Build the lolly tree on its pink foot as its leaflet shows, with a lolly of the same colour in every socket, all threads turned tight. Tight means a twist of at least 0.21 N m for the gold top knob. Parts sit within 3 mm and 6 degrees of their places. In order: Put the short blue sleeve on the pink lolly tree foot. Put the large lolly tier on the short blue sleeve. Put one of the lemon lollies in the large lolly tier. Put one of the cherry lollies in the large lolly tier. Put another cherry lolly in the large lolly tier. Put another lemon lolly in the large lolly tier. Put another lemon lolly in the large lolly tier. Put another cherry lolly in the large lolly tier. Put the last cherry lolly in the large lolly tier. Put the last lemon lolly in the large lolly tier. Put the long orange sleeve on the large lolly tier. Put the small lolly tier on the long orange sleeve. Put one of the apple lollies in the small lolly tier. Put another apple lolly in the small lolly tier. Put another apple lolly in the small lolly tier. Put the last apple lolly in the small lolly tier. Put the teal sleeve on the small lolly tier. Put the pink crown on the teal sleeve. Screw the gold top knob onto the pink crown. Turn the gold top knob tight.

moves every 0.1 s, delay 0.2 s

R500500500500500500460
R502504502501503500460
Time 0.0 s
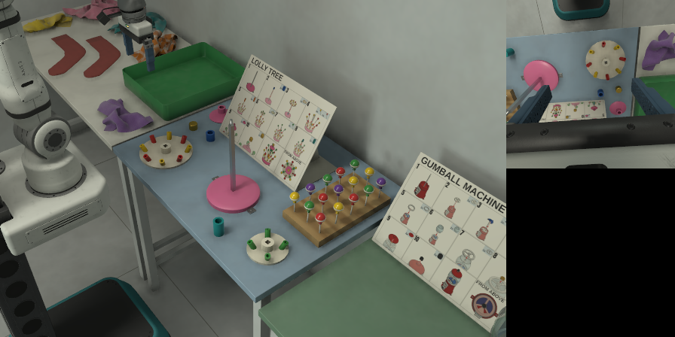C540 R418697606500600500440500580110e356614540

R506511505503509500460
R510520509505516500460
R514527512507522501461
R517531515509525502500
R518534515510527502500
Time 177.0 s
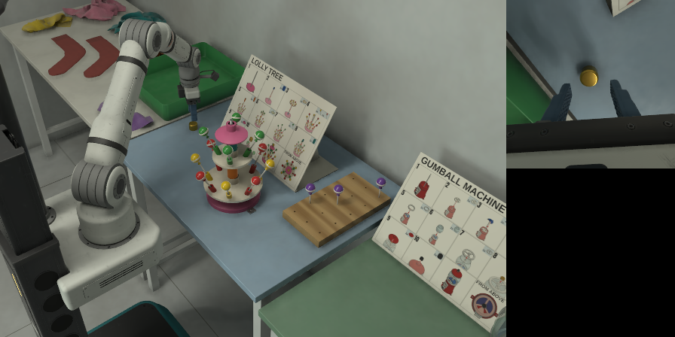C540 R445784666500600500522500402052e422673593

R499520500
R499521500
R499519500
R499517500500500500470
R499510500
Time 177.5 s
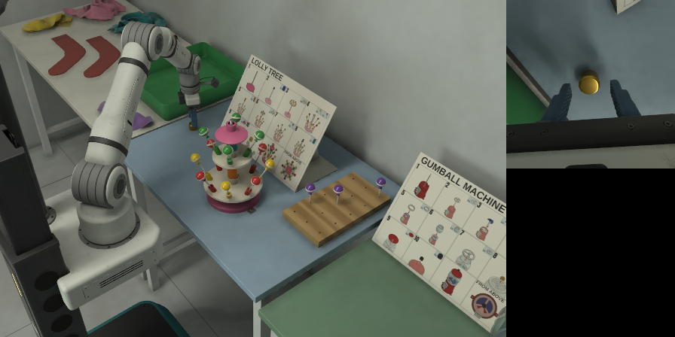C540 R445793666500600500522500402052e423678596

R499504501
R500501500
hold
hold
hold
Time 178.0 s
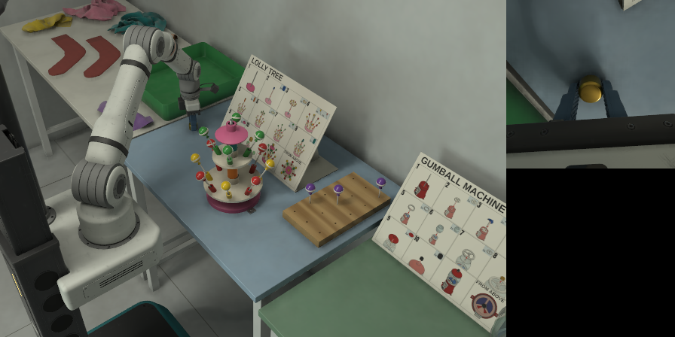C540 R445797666500600500522500402031e423679597

hold
R500490499
R501477497
R505465488
R509459477500499500500
R513459466
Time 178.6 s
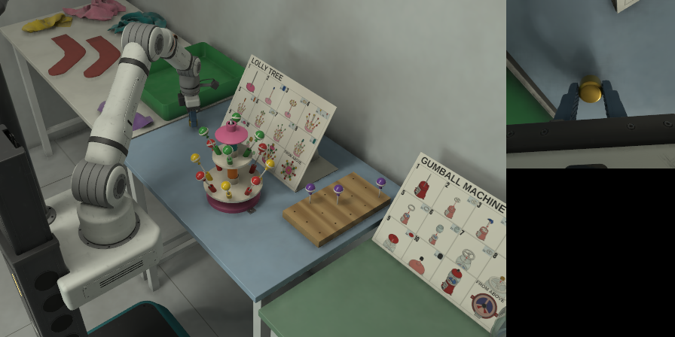C540 R445791665500600500522500402031e423676595

R515462459
R517463456
R517463456
R517463456499499500500
R517463456
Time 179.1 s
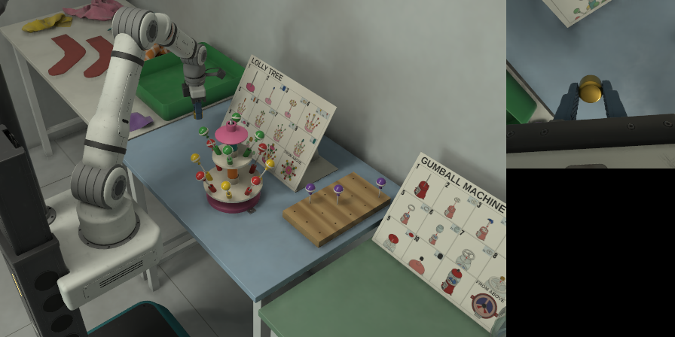C540 R454767643500600501523501403031e423654573

R517463456
R517463456
R517463457500499500500
R518464457
R518464456499499500500
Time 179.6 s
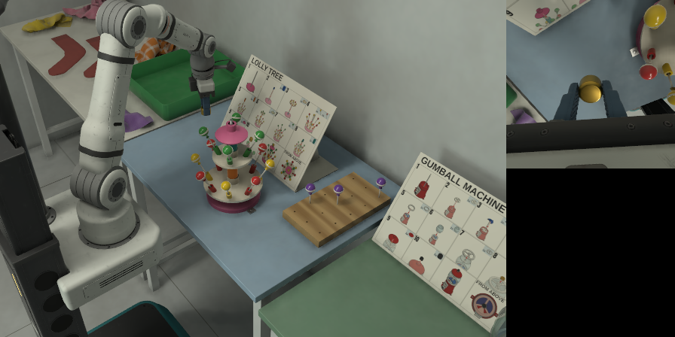C540 R462749621500600500524500403031e421644554

R518463456
R517464456
R518465456
R517469458499499500500
R516475462
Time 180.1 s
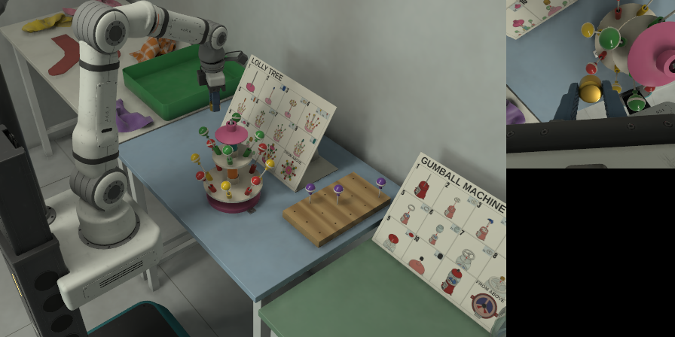C540 R471730597500600501525501403031e414636534

R512483470
R509490479
R505496490
hold
R500500500
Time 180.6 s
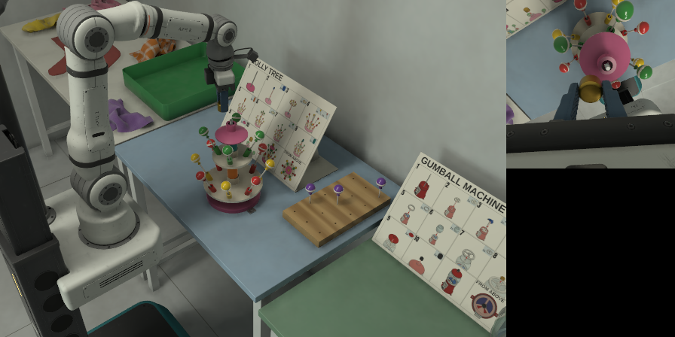C540 R477720580500600500526500403031e408634524

hold
R501499499
R507500493
R512502487
R512505487
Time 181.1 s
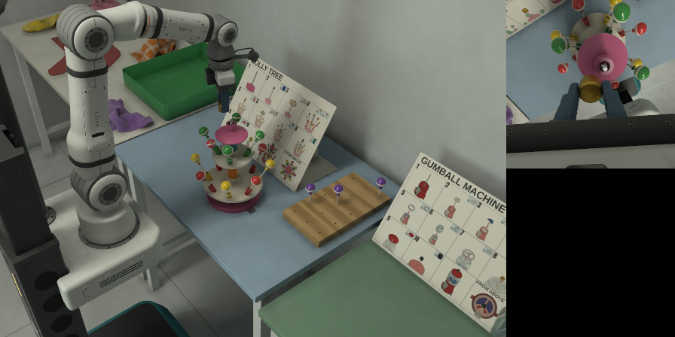C540 R478719580500600500526500403031e408634524

R509509491
R504511496
R501511499
R500510500
R500509500
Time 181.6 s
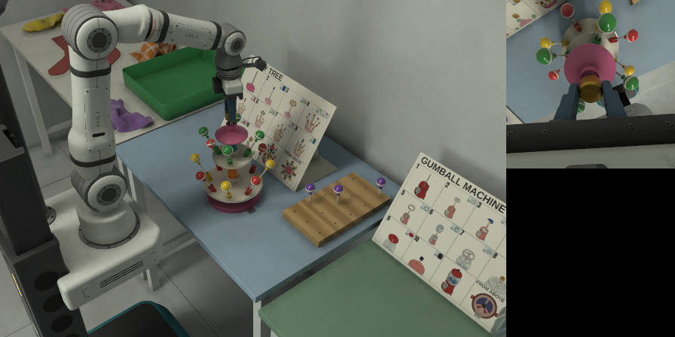C540 R482724575500600500526500403031e410635524

R499507499
hold
hold
R499500499500514500500
R499501499500530500500
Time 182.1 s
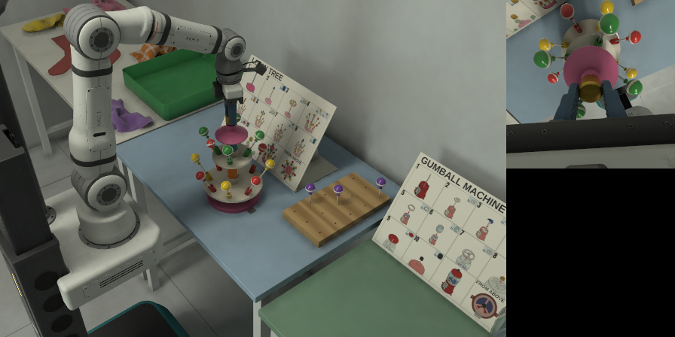C540 R483727575500600500526500403031e411635525

R499501499500543501500
R499501499500552501500
R500501499500557501500
R500501499499557500500
R500501499499557500500
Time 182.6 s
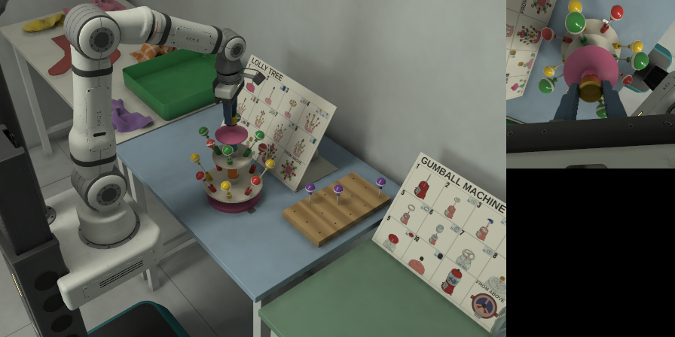C540 R483727575500600500457500410031e411635525

R500501499500558500500
R500501499500558501500
R501500499500557501500
R501500499500557500500
R501500499499557500500
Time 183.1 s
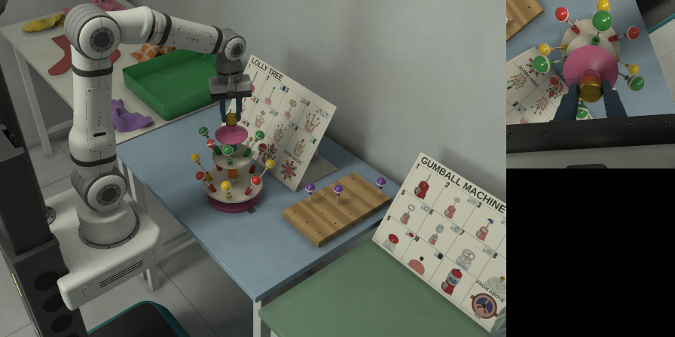C540 R483727576500600501400500494031e411635525

R501500499500558501500
R501500499500558500500
R501500499500557500500
R501500498500557500500
R501500498500557500500
